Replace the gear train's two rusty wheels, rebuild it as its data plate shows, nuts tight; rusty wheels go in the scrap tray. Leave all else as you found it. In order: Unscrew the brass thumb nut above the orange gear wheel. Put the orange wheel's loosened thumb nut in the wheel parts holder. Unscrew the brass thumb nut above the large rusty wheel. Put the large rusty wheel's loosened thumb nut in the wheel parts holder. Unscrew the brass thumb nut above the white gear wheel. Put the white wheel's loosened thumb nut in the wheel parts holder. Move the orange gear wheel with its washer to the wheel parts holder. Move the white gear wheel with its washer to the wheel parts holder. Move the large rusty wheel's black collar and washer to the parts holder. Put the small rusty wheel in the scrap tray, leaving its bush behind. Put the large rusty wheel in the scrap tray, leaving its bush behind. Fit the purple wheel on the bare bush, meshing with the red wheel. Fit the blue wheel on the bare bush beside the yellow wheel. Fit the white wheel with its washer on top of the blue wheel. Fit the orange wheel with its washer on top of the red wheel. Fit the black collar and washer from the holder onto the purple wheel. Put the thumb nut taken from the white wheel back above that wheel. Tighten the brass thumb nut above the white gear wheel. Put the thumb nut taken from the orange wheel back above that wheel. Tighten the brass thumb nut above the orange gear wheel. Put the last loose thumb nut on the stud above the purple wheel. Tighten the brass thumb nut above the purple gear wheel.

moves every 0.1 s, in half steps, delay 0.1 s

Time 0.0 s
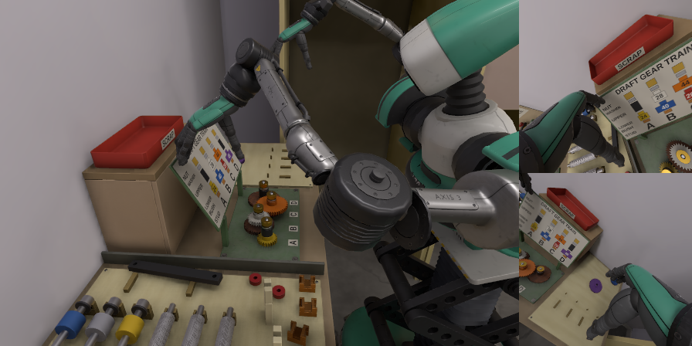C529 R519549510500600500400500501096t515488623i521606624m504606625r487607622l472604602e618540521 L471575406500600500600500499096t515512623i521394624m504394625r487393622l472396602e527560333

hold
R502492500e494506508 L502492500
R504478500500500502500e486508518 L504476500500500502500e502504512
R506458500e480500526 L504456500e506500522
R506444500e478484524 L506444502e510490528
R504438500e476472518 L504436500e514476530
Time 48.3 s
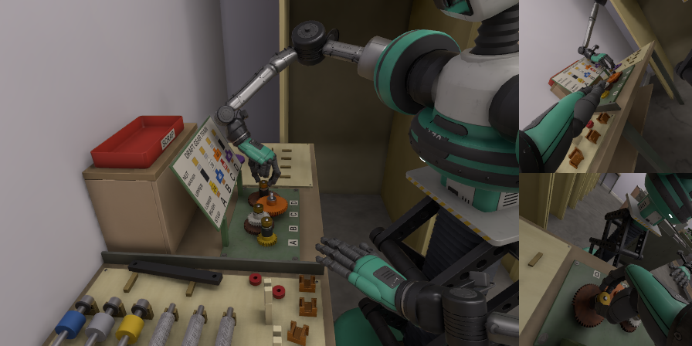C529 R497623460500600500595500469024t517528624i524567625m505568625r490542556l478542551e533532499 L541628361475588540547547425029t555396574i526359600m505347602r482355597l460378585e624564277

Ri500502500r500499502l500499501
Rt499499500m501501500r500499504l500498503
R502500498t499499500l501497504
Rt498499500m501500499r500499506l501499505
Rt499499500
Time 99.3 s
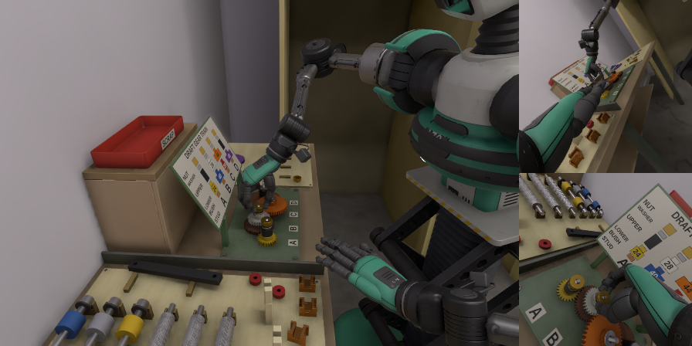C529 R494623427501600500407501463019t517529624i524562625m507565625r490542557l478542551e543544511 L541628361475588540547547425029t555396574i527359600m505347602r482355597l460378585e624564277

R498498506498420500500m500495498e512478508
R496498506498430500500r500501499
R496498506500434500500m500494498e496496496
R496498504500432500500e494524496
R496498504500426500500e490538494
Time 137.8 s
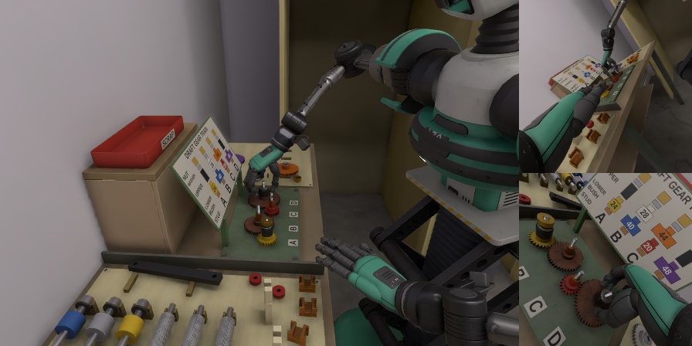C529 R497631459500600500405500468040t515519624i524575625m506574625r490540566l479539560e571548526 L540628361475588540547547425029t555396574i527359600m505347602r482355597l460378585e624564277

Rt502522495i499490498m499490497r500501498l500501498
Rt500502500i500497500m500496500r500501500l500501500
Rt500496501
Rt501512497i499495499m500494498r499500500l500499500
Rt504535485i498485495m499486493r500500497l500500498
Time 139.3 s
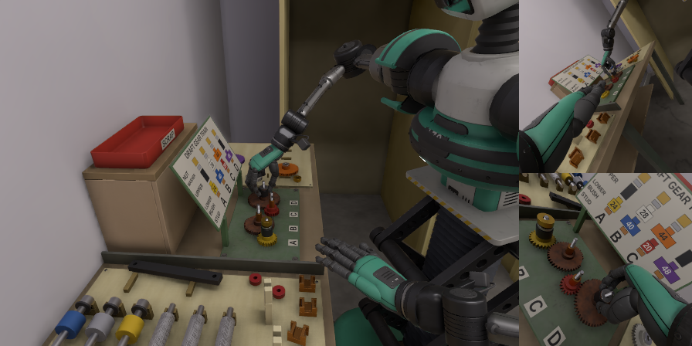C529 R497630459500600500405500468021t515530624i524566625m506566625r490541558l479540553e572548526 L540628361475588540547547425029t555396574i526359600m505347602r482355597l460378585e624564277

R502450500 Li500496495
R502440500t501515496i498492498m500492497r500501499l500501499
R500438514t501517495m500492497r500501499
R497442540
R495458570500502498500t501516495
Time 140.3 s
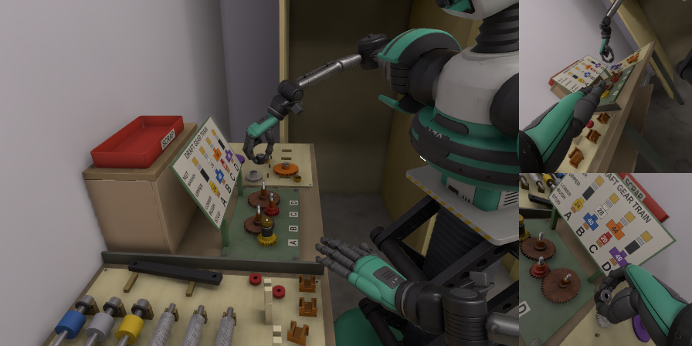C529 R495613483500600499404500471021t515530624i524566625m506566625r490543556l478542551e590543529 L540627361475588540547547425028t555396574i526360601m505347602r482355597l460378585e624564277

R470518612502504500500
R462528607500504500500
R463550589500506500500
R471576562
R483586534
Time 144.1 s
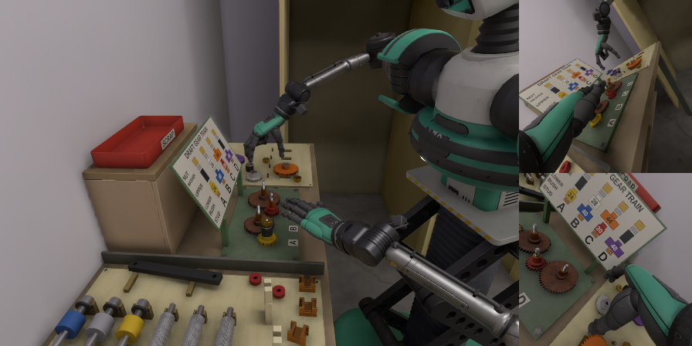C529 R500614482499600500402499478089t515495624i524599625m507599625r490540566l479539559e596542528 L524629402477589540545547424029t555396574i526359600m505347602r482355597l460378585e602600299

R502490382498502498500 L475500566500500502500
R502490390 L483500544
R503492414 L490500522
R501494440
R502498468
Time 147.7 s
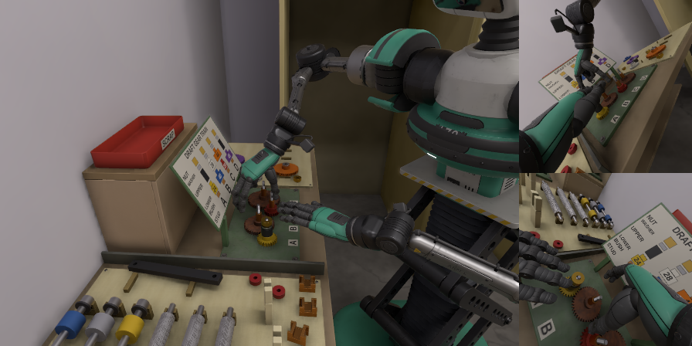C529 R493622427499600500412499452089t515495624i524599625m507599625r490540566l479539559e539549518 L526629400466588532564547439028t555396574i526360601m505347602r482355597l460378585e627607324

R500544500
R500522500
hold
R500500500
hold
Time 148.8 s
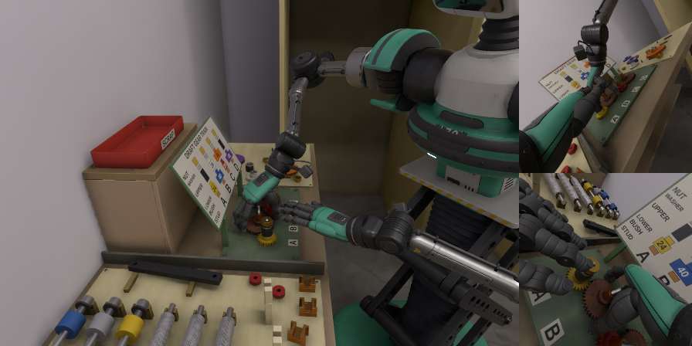C529 R494637428499600500411499454089t515495624i524599625m507599625r490540566l479539559e535553515 L526629400466588532564547439028t555396574i527360601m505347602r482355597l460378585e627607324

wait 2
Rt500503500i500497500m500497500
Rt500509500i500491500m500491500
Rt500512500i500488500m500488500
Rt500513500i500488500m500488500
Rt500513500i500499500m500488500
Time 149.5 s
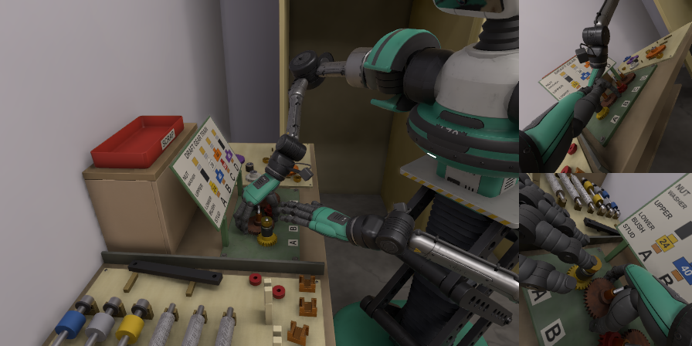C529 R494638428499600500411499454077t515500624i524591625m507592625r490540566l479539559e534553514 L526629400466588532564547439028t555396574i527359601m505347602r482355597l460378585e627607324

Rt501502500i499499500m500499500
Rt501518500i499491500m500493499r500501499l500501499
Rt502535497i499482500m499485498r500500497l501500498
Rt504547491i498477498m499478496l501501497
Rt504545491i498477498r500500497
Rt504545491i498476498m500478496r500500497l501500498
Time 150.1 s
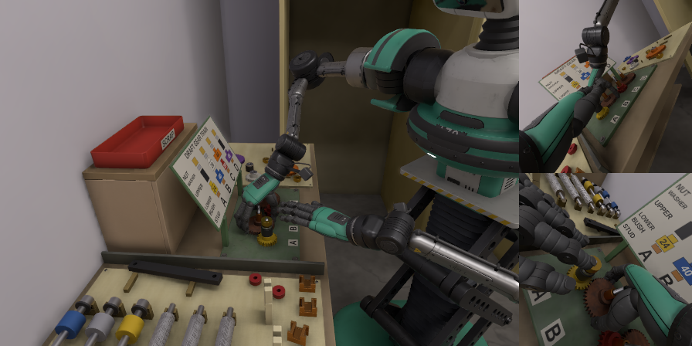C529 R494638428500600500411500454069t514505624i524589625m506589625r490540563l479539557e534553514 L526629400466588532564547439028t555396574i527359601m505347602r482355597l460378585e627607324

Rr500500497l500500498
Rr500500497l500500498
hold
Rr500501497l500501498 L498496500
R500500500 L498490498
R500498500 L494492502
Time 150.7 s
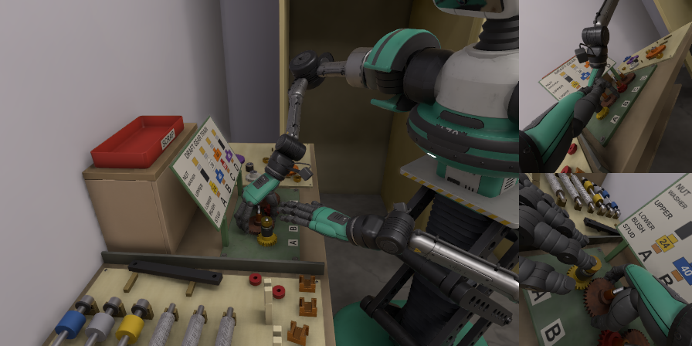C529 R494638428500600500411500454068t514505625i524588625m506589625r490540559l479540554e534553514 L526629400466588532564547439029t555396574i527359601m505347602r482355597l460378585e627607324

R500494500r500501499l500501498 L488504508
R500484500 L480514518
R500470500 L474516524
R502462500r499501499 L468514530
R502464500 L467510535
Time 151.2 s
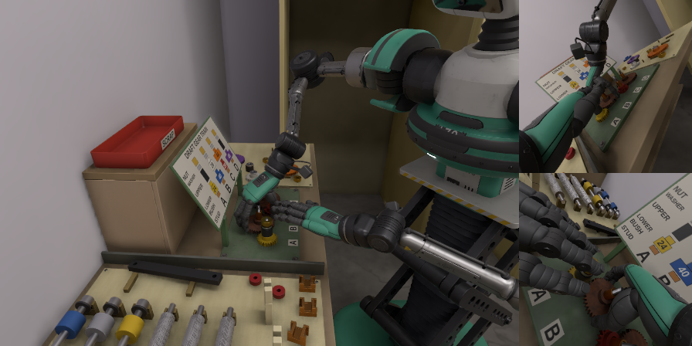C529 R494636428500600500411500454068t515505625i524589626m506589625r490541557l478541551e535553515 L522630403466588532564547439029t555396574i527359600m505347602r482355597l460378585e623608327

R502476498 L465506537
R500486500 L463504537
L465502535
L470502528
L480500520i500497496
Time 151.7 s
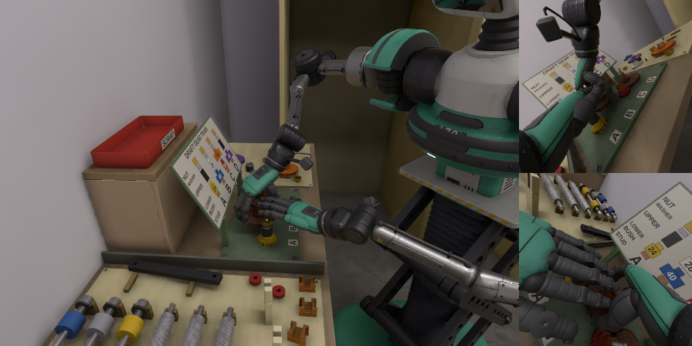C529 R493631428499600500411499454068t514505625i524589626m506589625r490542556l478542551e536551516 L512632413466588532564547439028t555396574i526360601m505347602r482355597l460378585e612610337

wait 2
Li501497495
Li501496495
Li501496494
Li501496494
Li501496493e490490484
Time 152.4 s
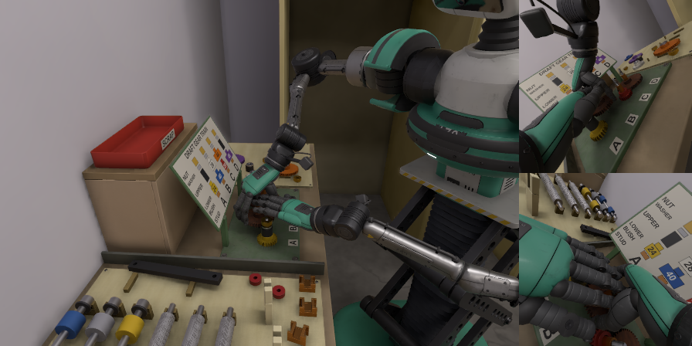C529 R493631428500600500411499454068t515505625i524589626m506589625r490542556l478542551e536551516 L510632414466588532564547439029t555396574i526359600m505347602r482355597l460378585e611610338

Li501496493e475474460
Li502496493e463458443
Li502496492e457448441
Li502495491e457446447
L500496500i502495490e459444455
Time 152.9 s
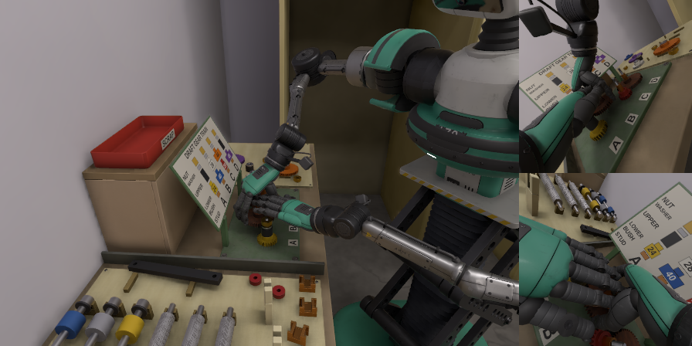C529 R493631428500600500411499454068t514505625i524589626m506589625r490542556l478542551e536551516 L510633414466589532565546439029t555396574i526358599m505347602r482355597l460378585e605603329

Le459446463
Li503491488e462446469
R502500500 L500494502502502502500i502493492e470456476
R502498500 L500494500i502491488e484474486
R502494500 L502494500500502500500i502494493
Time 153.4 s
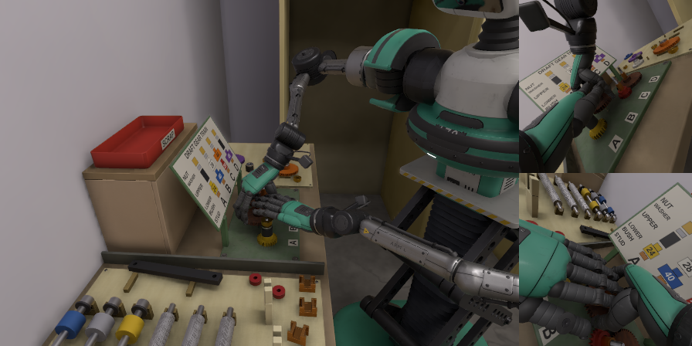C529 R493630428500600499411500454068t515505625i524589626m506589625r490542556l478542551e537551516 L510633414466589532565546439030t555396574i527357595m505347602r482355597l460378585e596591320

R502488500 L504492498494500494500i502495494
R502480500 L504490496490500490500
R502476500t502544490i497475497r500501499 L506492496488500488500i501498498
R502474500 L506496494488500488500
R502472500 L506500494490500488500i500500501
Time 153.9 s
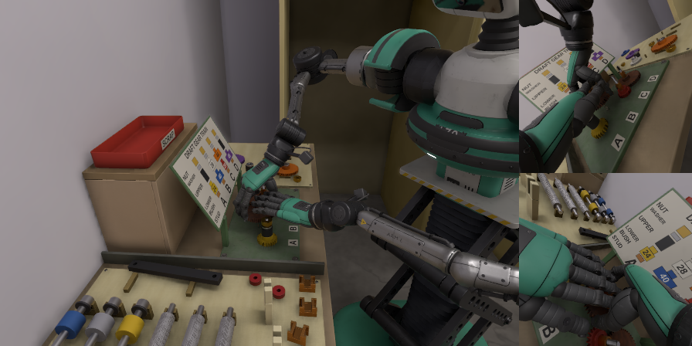C529 R494627428500600500411500454068t514506625i524589625m506589625r490543556l478542551e537550517 L511631413472593526567538436034t555396574i528352590m505343598r482355597l460378585e591585318

R500472500 L506504496490500488500i499502504
R500474500 L506506496490500490500i499504505
R502478500 L504508496492500492500i499504506m499505506
R502478500 L502510496494500492500
R502482500 L502510498494500492500m499507508
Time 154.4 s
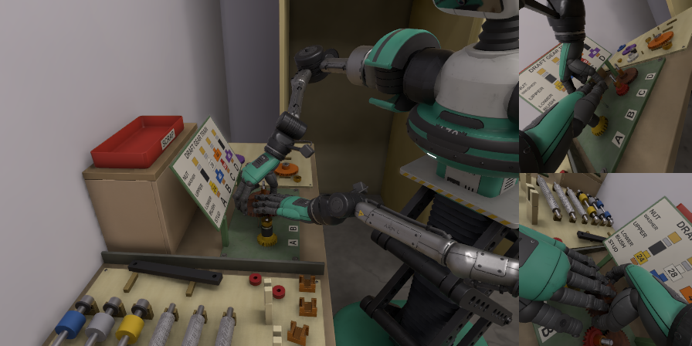C529 R494623428500600500411500455068t514506624i524589625m506589626r490543556l478542551e538549518 L512631412477595522568532434033t555396574i527356596m505341594r482355597l460378585e589582318

Lm499508510
L506508496500498498500i500499499m499509511
R500494500 L512502494510496510500m499509512
R500496500 L530500492514490516500m499509511
L558504491514478516500i500499499m499510511
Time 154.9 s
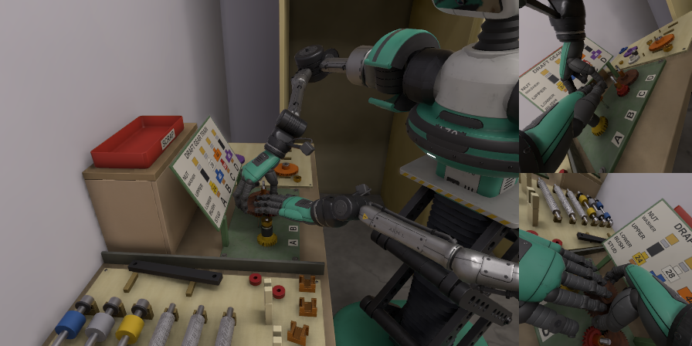C529 R494622428500600500411499454068t513505624i524589625m506589625r490543556l478542551e539549518 L513630412472593526568538437031t555396574i527355596m504345600r482355597l460378585e592584317

L576512497510468512500m500508509
L580524511506460510500m501500500
L568534529504458508500m501495494e619596580
L553546545502458506500m501495494e602584606
L529550556500458506500m500496495e578566623
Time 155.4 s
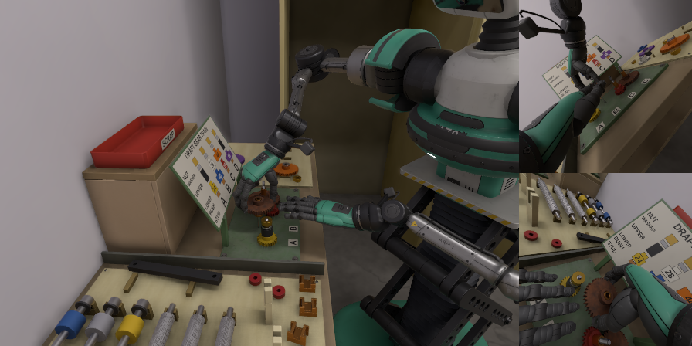C529 R493622428499600500411499454068t513505624i524589625m506589625r490543556l478542551e539549518 L529635415456587523578549462029t555396574i527355595m504350605r482355597l460378585e619607325

L503552560500458508500m500498498e552550631
Rt504545490m501477495 L489540550500466508500e524530606
L492524528e507514556
L498508508500494502500e500504518
hold
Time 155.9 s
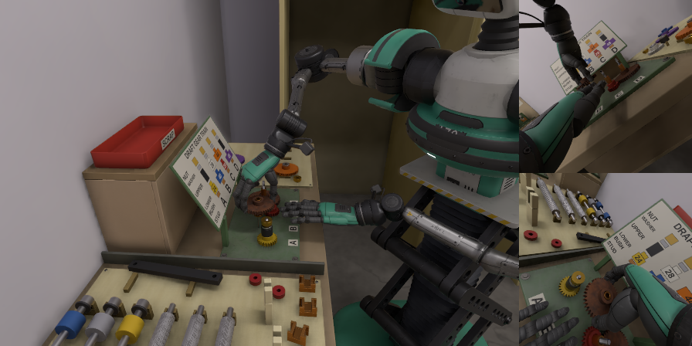C529 R493622428499600500411499454068t513505624i524589625m506589625r490543556l478542551e538549518 L528644425448585511583553483031t555396574i527355595m504347602r482355597l460378585e630617350

hold
hold
hold
L468502508500496502500
R502494500t505545491 L436506517500492504500
L418506521502494510500
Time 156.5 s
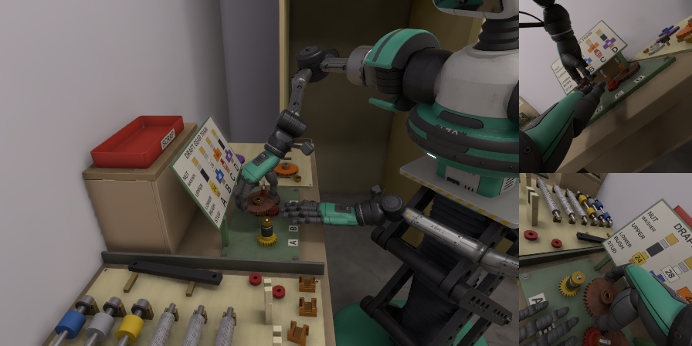C529 R493622428499600500411499455068t513505624i524588625m507589625r490543556l478542551e539549518 L527644425448585510583553484031t555396574i527355595m504347602r482355597l460378585e629617351

L428506515502498510500
L454506507500500502500
L482504502498500490500
R502492500 L502504498496498478500m499500500
R500488500 L508504498496500472500m498501501
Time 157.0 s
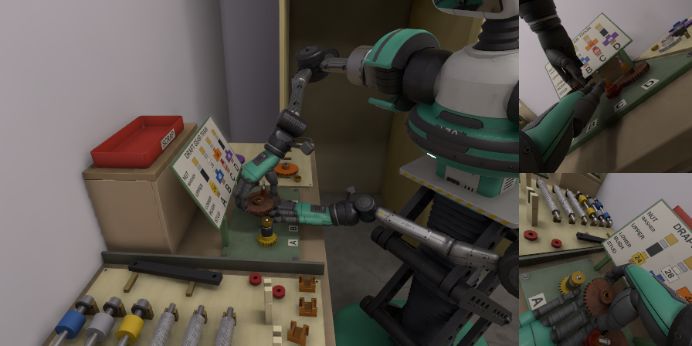C529 R493622428499600500411499455068t515505624i524588625m507589625r490543556l478542551e539549518 L513645428445583509582555486031t555396574i527355595m506346601r481354595l460378585e620617359

R500484500 L510506496496500470500r502503504
R500478500 L510508496496500472500m496503504r503503505
R502474500 L508508496496500476500m496503504
R502472500 L506506498498500482500m495504505e480494498
R502474500 L504508498500500486500m495505507r504506508
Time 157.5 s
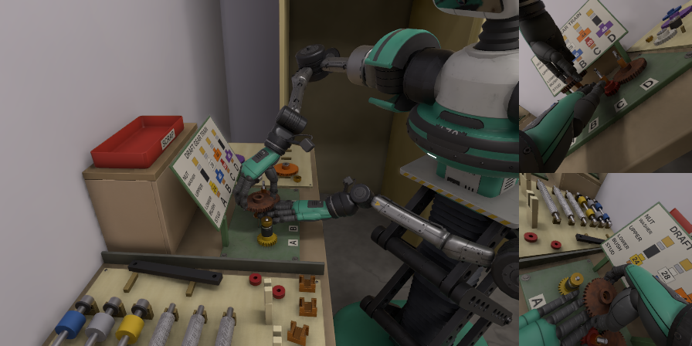C529 R494619428499600500411499455068t515505624i524589625m507589625r490543556l478542551e539548519 L515645428460592506590540484033t555396574i527355595m507342596r480350591l460378585e616616359

R500478500 L506508498m494506507r504506508
R500486500 L516494496500500494500m495505506r504505505
R500492500 L532478494m495504504r504502501
R502498500 L550464489500502504500m495502502
R502500500 L560452481502506510500m497502502r499498497
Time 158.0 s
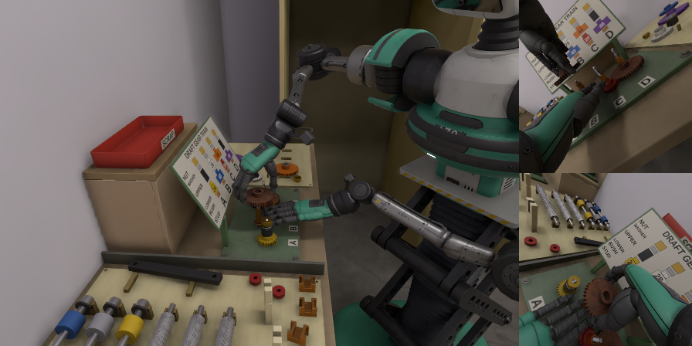C529 R493615428499600500411499455068t515505624i524588625m507589625r490543556l478542551e540548519 L519644427466594506592535484029t555396574i527355595m503350606r484358601l460378585e616616358

L560446467504516514500m502497496r498497497
L551444449504528514500m504496495
L535450433504536512500e518468372
L523460430504536510500e504454370
L511476452502524506500e499462412
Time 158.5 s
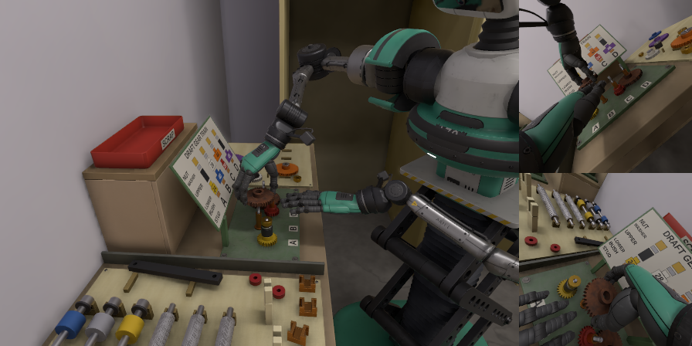C529 R494616428499600500411499455068t515505624i524588625m507589625r490543556l478542551e540548519 L531632418458589515584545470030t555396574i527355595m504347602r483355597l460378585e626614339

L504490480e499482464
hold
hold
hold
R496476498500498500500 L502500516500502500500
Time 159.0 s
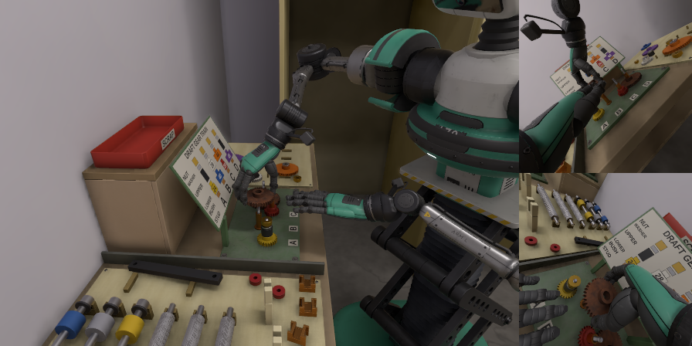C529 R493616428499600500411499455068t515505624i524588625m507589625r490543556l478542551e540548519 L532629413457588520579547462031t555396574i527355595m504347602r483355597l460378585e626609328

R490452500500496500500 L505500536500504500500
R476422502500492500500 L507500564500508500500
R466404503500490500500 L509498584500510500500
R456390503500488500500 L509498594500512500500
R452386501500484500500 L509498588502510500500
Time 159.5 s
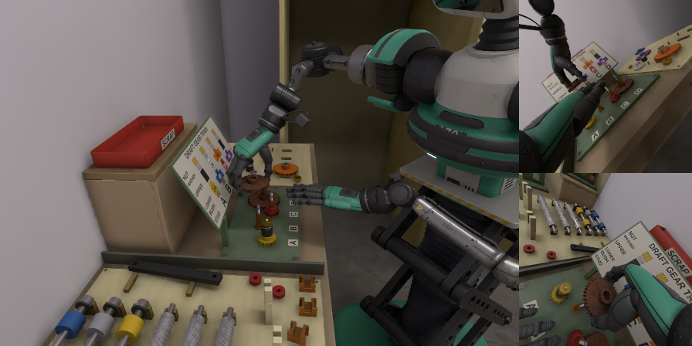C529 R489603428499600500413499451068t515505624i524588625m507589625r490543556l478542551e541546520 L533629423458588522578547458031t555396574i527355595m504347602r483355597l460378585e622612335

R450386501500482500500 L509500570502508500500
R446386501500482500500 L507500546
R438394501500482500500e464486473 L502500522500502500500
R424404501500482502500t502545491m500478496e457480467
R408426499500482502500 L500500500
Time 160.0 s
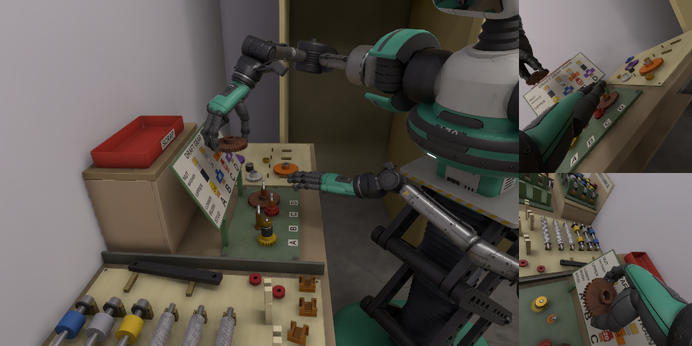C529 R476576428500600499421500439068t515505624i524588625m507588625r490543556l478542551e536543516 L535629439460588524575547454031t555396574i527355595m504347602r483355597l460378585e618614345

R394448502500482500500
R384472502500482500500
R378486502500482502500 L500498500
R378496502500484502500
R378498502500486502500e445488407
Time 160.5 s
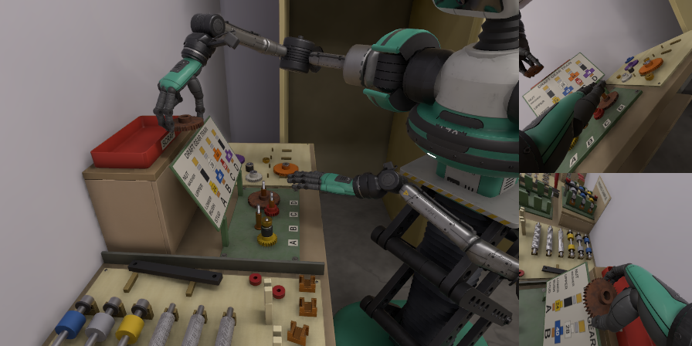C529 R449565429500600499432500427068t514505624i524588625m507589625r490543556l478542551e523540502 L535629439460588525575547454031t555396574i527355595m504347602r483355597l460378585e618614345

R388504502500488502500e450486401
R400508502500490502500e458484397 Le494498494
R426520501500492502500
R454532501
R480544502t505545491
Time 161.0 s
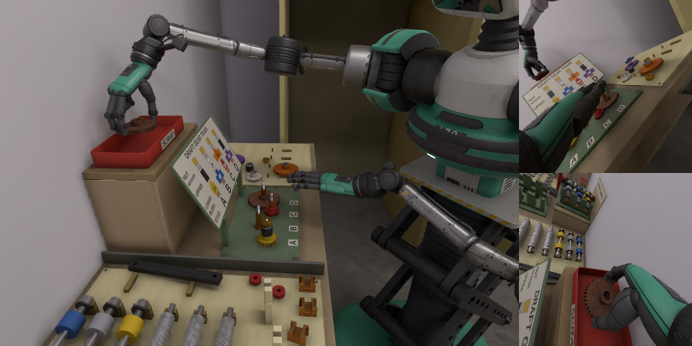C529 R423567429501600499440499420068t513505624i524588625m507589625r490543556l478542551e512537478 L535629439460588525575547454031t555396574i527355595m504347602r483355597l460378585e617614345

R492542504
R498540502500500502500
R500536500
R502528500
R502512500t503543491i498477498m500479496
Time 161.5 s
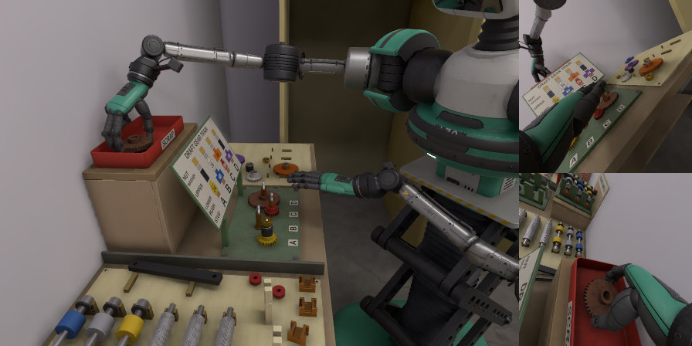C529 R420578429500600499441499420068t514505624i524588625m507588625r490543556l478542551e511542476 L535629439460588525575547454031t555396574i527355595m504347602r483355597l460378585e617614345

R502504500t501521499i499489500m500490499
R502498500t500499500i499500500m500500501
Ri500501500m500501500
Rt500499500i500502500m500502500
Rt500499500i500502500m500502499
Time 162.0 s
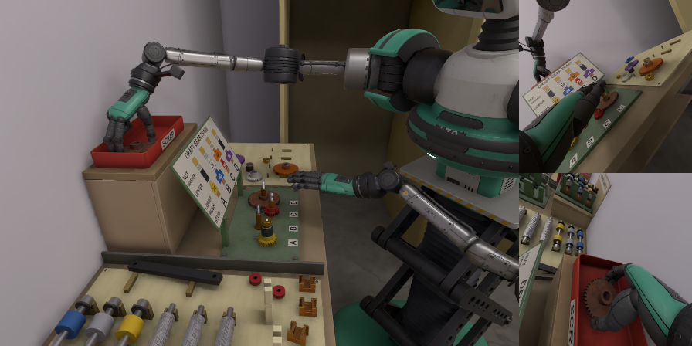C529 R420580429500600499440499420072t514502624i524589625m506590626r490543556l478542551e511543476 L535629439460588525575547454031t555396574i527355595m504347602r483355597l460378585e617614345

Rt500498500i500503500m500503500
Rt501493500i500507500m500507500r500499502l500499501
Rt501496500i500505500m500505500r500498506l501498505
Rt501498500i500502500m500502500r500499505l500499504
Rt500502500i500499500m500499500r500499503l500499503
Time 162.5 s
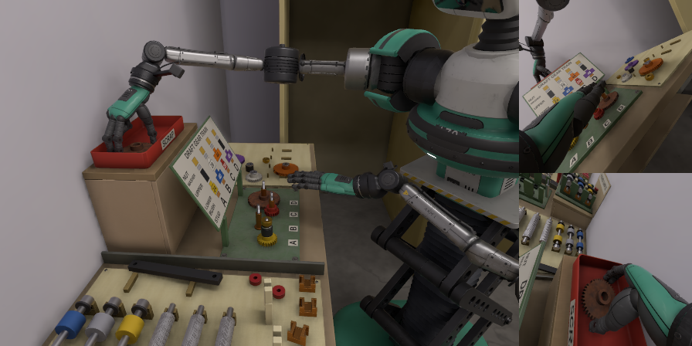C529 R420580429500600499440499420085t515496624i524596625m506596626r490542558l478540552e511543476 L535629439460588525575547454031t555396574i527355595m504347602r483355597l460378585e617614345

Rr500498503l500500502
Ri500499500r500498504
Rr500499503l501500502
Rr500500502
Rr500501501l500500502
Rr500501501l500500502
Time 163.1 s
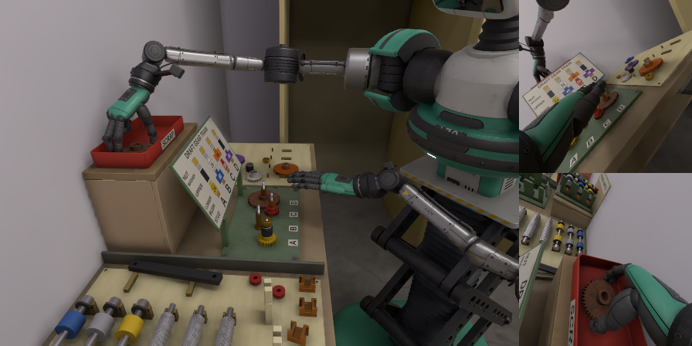C529 R421580429500600499440499420081t515498624i524595625m506595626r490540565l478540558e511543476 L535629439460588525575547454031t555396574i527355595m504347602r483355597l460378585e617614345

Rr500501501
R500494500
R500476500
R504454502t500497500i500504500m500503500
R518432506t500491499i500506500m500509499
R538426515t500490499i500508500m500511500
R568444529i500507499e529488590
